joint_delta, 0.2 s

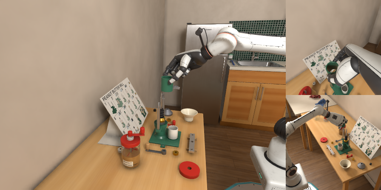R joints -19 -7 91 -51 61 84, 671 125 353, 56 38 -73, 55 -83 -1, 31, tips 20 31 176, 21 103 178, 9 64 89, -14 61 80, -31 60 72. Torso joints 305. Base. Camera 545 945 568, 28 -90 -34, -96 -29 -1

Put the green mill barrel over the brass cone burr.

R482545439400602552485t502528493i504472492m500500500r500500500l501500500 B500500500
